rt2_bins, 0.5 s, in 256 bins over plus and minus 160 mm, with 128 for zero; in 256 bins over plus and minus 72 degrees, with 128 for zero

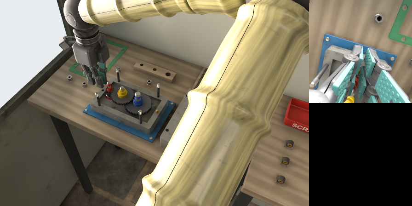R 676 -9 79, -1 0 -100, 97 -26 -1, 7. Camera 116 -295 707, 62 12 -77, 20 -98 0

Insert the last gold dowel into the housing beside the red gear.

0 129 130 115 128 128 128 255
